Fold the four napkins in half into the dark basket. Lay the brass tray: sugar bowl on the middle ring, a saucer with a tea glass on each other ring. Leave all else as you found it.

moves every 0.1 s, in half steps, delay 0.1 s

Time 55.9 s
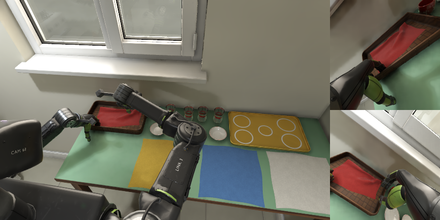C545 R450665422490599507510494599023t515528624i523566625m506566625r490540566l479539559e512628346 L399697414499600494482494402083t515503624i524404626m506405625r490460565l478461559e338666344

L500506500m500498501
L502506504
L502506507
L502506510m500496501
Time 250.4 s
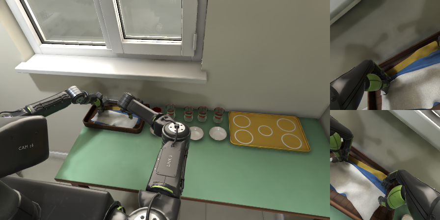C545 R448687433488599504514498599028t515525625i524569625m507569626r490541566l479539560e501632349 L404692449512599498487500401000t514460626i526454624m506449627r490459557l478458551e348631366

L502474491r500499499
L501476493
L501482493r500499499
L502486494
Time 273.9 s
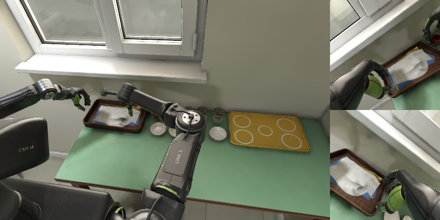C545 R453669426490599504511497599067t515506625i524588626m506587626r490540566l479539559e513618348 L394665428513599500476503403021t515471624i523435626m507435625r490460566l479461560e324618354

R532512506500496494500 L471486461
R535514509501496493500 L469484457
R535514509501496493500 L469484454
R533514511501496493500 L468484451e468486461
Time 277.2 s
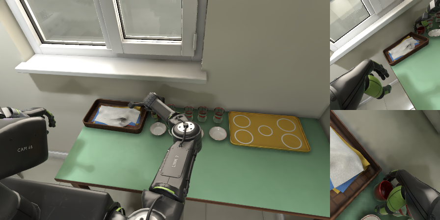C545 R479694441508599506498495600077t515501624i524593626m506593625r490540566l479539559e510629348 L369658389513599500476503403021t515471624i523435626m507435625r490460566l479461560e300614314

hold
Rt500505500i500496500m500495500
hold
Rt500505500i500496500m500495500
Rt500505500i500496500m500495500
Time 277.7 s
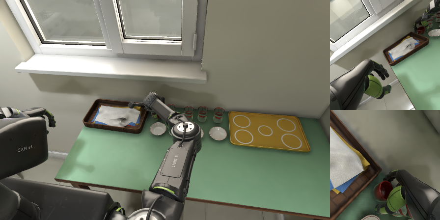C545 R479695441508599506498495600070t515504624i524590626m506589625r490540566l479539559e510630348 L369658389513599500476503403021t515471624i523435626m507435625r490460566l479461560e300614314

Rt500505500i500496500m500495500
Rt500504500i500496500m500495500
Rt500504500i500496500m500495500
Rt500504500i500496500m500495500
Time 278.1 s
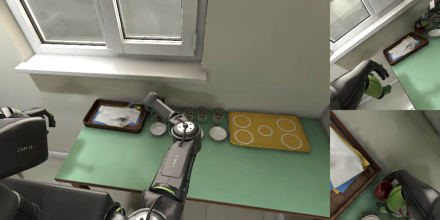C545 R479695441508599506498495600060t515509624i524585626m506584625r490540566l479539559e510630348 L369658389513599500476503403021t515471624i523435626m507435625r490460566l479461560e300614314

Rt500504500i500496500m500500499
Rt500504500i500495500m500502500
Rt500499500i500495500
Rt500502500i500499500m500498500
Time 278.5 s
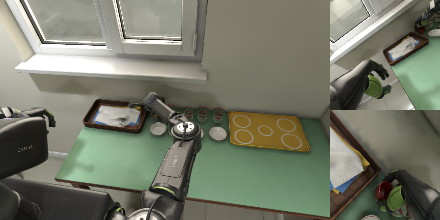C545 R479695441508599506498495600053t515513624i524581626m506582625r490540566l479539559e510630348 L369658389513599500476503403021t515471624i523435626m507435625r490460566l479461560e300614314

Rt501508499i499497499m500495499r500500498l500501499
Rt501515498i499495499m500492498r500500497l501500497
Rt501515498i499494499l501501497
Rt501515498i499492499m500492499r500500497
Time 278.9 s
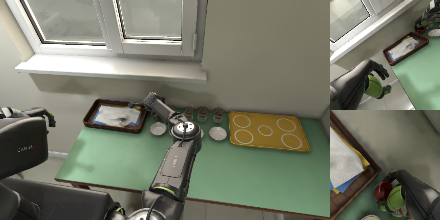C545 R479695441508599506498495600051t515514624i524580625m506580625r490540564l479539558e510630348 L369658389513599500476503403021t515471624i523435626m507435625r490460566l479461560e300614314

Ri499491499r500500497l501500498
Rl500500498
Rr500500497l500500498
hold
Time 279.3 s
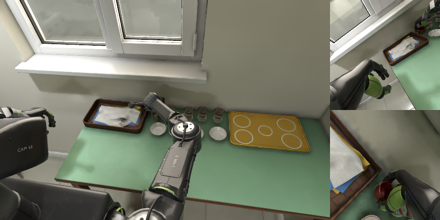C545 R479695441508599506498495600050t515514624i524579625m506579625r490540561l479540555e510630348 L369658389513599500476503403021t515471624i523435626m507435625r490460566l479461560e300614314

Ri499492499m500493499r500501497l500501498
R503494497
R501480496
R501464496t500515498r499501498l500501498
R501458493
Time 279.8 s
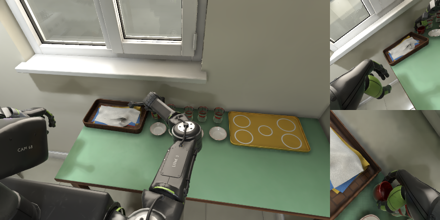C545 R479693441509599506498494600050t515514624i524579625m506579625r490541558l479541552e511629348 L369658389513599500476503403021t515471624i523435626m507435625r490460566l479461560e300614314

R500458484500504500500
R501464466500508500500r500502499e529486491
R501470448500512500500
R504476429500516500500
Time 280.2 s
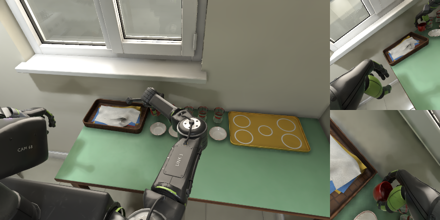C545 R478685437509599506501494600050t515514624i524579625m506580625r490542556l478542551e516624346 L369658389513599500476503403021t515471624i523435626m507435625r490460566l479461560e300614314

R505482419500516500500
R507488419497514500500
R511492424497514500500
R514494427499516502500
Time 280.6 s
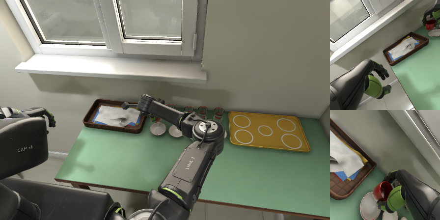C545 R479681421509599505512494599050t515514624i524579625m506580625r490543556l478542551e526622341 L369658389513599500476503403021t515471624i523435626m507435625r490460566l479461560e300613314

R515496428499514502500
R517496429498514499500
R518496431498512499500
R519496439498512499500
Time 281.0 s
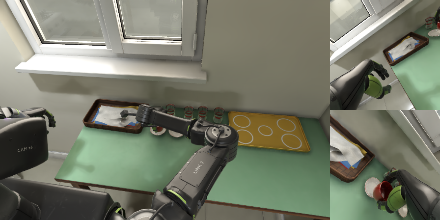C545 R482680406510599504523494597050t515514624i524579625m506580625r490543556l478542551e534621336 L369658389513599500476503403021t515471624i523435626m507435625r490460566l479461560e300614314

R519498445497510500500
R515500452499508502500
R513500464500506500500
R509498478498504499500
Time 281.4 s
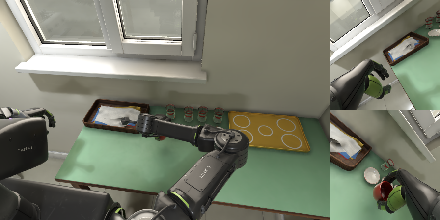C545 R486680394510599503530494595050t515514624i524579625m506580625r490543556l478542551e540621331 L369658389513599500476503403021t515471624i523435626m507435625r490460566l479461560e300614314

hold
hold
hold
hold
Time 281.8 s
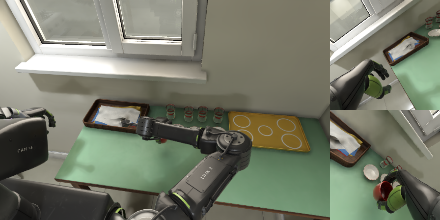C545 R486680391510599502532495595050t515514624i524579625m506580625r490543556l478542551e540621330 L369658389513599500476503403021t515471624i523435626m507435625r490460566l479461560e300614314

R501498498
B503493500
B507481500
B512467500
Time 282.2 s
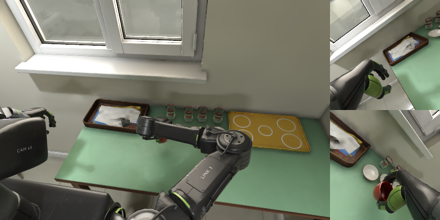C545 R487679391511599502532495595050t515514624i524579625m506580625r490543556l478542551e541621330 L370658389514599500476503403021t515471624i523435626m507436625r490460566l479461560e301614314

L514494499500500503500 B516456499
B519449499
B520445500
B520444500
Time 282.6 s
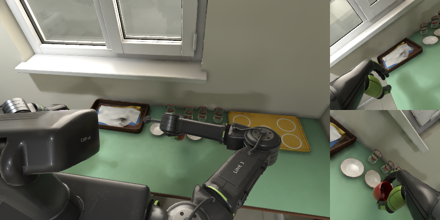C545 R510680395510599502532495595050t515514624i524579625m506580625r490543556l478542551e561621332 L393657393512599500476503403021t515471624i523435626m507435625r490460566l479461560e319614319

B519447500
B517454499
B513464499
B509476500
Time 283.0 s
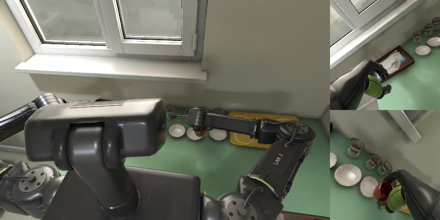C545 R533680399510599502532495595050t515514624i524579625m506580625r490543556l478542551e584621337 L416658397512599500476503403021t515471624i523435626m507435625r490460566l479461560e343613322

B504489500
hold
hold
hold
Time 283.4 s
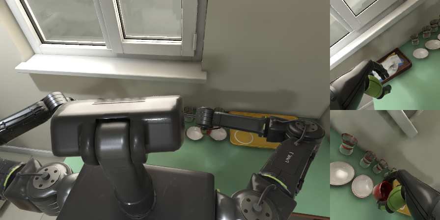C545 R537680399510599502532495595050t515514624i524579625m506580625r490543556l478542551e591621338 L420658397512599500476503403021t515471624i523435626m507435625r490460566l479461560e350613322

hold
hold
L506498500
hold
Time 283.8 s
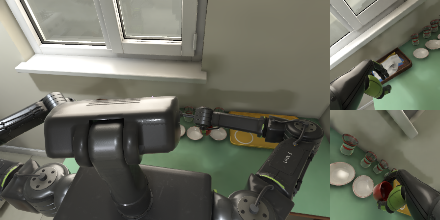C545 R537680400510599502532495595050t515514624i524579625m506580625r490543556l478542551e591621338 L420658398512599500476503403021t515471624i523435626m507435625r490460566l479461560e350614323

hold
hold
R513498498500502500500
R527498494500504500500
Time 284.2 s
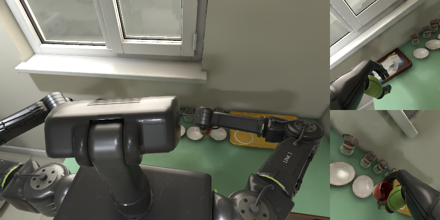C545 R537680400510599502532495595050t515514624i524579625m506580625r490543556l478542551e591621338 L420658398513599500476503403021t515471624i523435626m507435625r490460566l479461560e350614323

R541498493500506500500
R549498493502506501500
R559498493502508501500
R568498496500508500500
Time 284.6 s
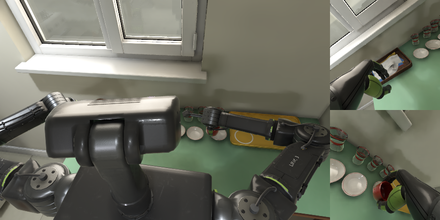C545 R546680399510599502536495593050t515514624i524579625m506580625r490543556l478542551e595621333 L420658398513599500476503403021t515471624i523435626m507435625r490460566l479461560e350614323

R575500497500510500500
R579500498500512500500
R585500500500512500500
R588500503500512500500
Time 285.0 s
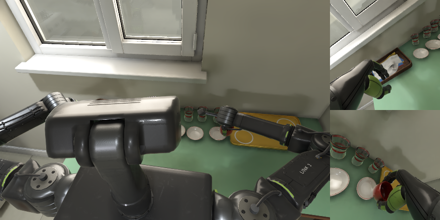C545 R563680398510599501544495590050t515514624i524579625m506580625r490543556l478542551e602620325 L420658398513599500476503403021t515471624i523435626m507435625r490460566l479461560e350614323

R590500504500512500500
R588502506500512500500
R590502510501512498500
R590504515501512498500
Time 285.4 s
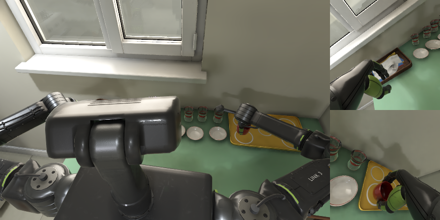C545 R582681400510600499552495585050t515514624i524579625m506580625r490543556l478542551e606619316 L420658398513599500476503403021t515471624i523435626m507435625r490460566l479461560e350614323

R588506518502512501500
R582508519502510501500
R573510517501508498500
R563510516501508498500
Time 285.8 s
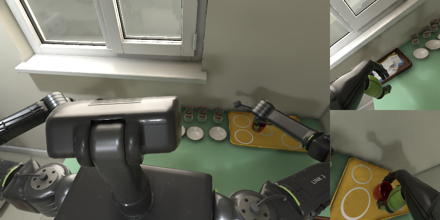C545 R601683404509600499558495581050t515514624i524579625m506580625r490543556l478542551e608620314 L420658398512599500476503403021t515471624i523435626m507435625r490460566l479461560e350614323

R552510514501508498500
R540510512
R529514507500502500500
R519516503t502515498m500492498
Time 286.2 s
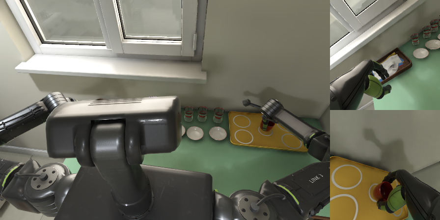C545 R612686407510600499562495578050t515514624i524579625m506580625r490543556l478542551e607621315 L420658398512599500476503403021t515471624i523435626m507435625r490460566l479461560e350614323

R508510499
R501502498501500498500
hold
hold
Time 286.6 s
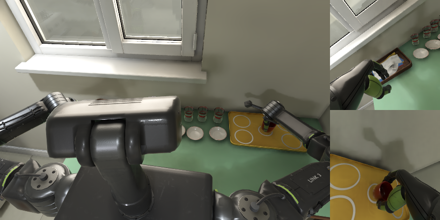C545 R614689408510599499562495578050t516514624i524579625m506579625r490543556l478542551e606622315 L420658398512599500476503403021t515471624i523435626m507435625r490460566l479461560e350614323

hold
hold
R498496499
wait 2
R499502502t500515498i500493500
R499508502
R500514500
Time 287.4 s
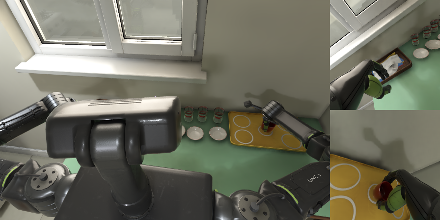C545 R613689408510599499562495578050t516514624i524579625m506579625r490543556l478542551e606622316 L420658398512599500476503403021t515471624i523435626m507435625r490460566l479461560e350614323

R500518500
R500516500e496500507
R500512500
hold
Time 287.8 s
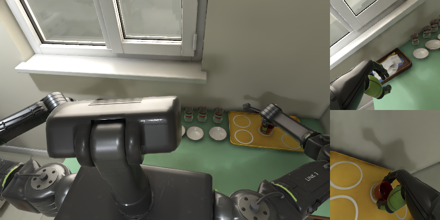C545 R614693408510599499562495578050t515514624i524579626m506579625r490543556l478542551e606623317 L420658398512599500476503403021t515471624i523435626m507435625r490460566l479461560e350614323

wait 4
Rt500511499i499495500m500495499
Rt500504500i500498500m500498500
Rt500499500i500501500m500501500
Rt500497500i500503500m500503500
Rt500495500i500505500m500505500
Rt500488500i500512500m500513500r500498504l500499504
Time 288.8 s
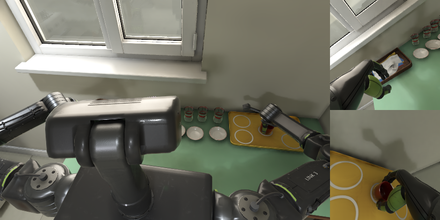C545 R614693408510599499562495578054t515512624i525581626m506581625r490543556l478542551e605623317 L420658398512599500476503403021t515471624i523435626m507435625r490460566l479461560e350613323

Rt500490500m500510500r500499503l500499503
Rt500494500i499506499m500506500r500498507l501498506
Rr500499504l500500503
Rr500500504l500500503
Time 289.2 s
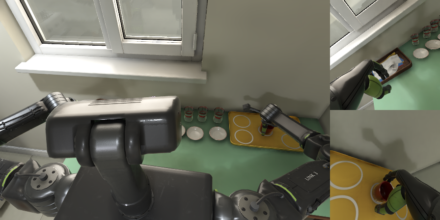C545 R614694408510599499562495578075t515502624i524592626m506592625r490542560l478540554e605623317 L420658398512599500476503403021t515471624i523435626m507435625r490460566l479461560e350613323

Rr500500502l500500502
Rr500500502
hold
R500494497r500500502l501500501
R500476497r500499501
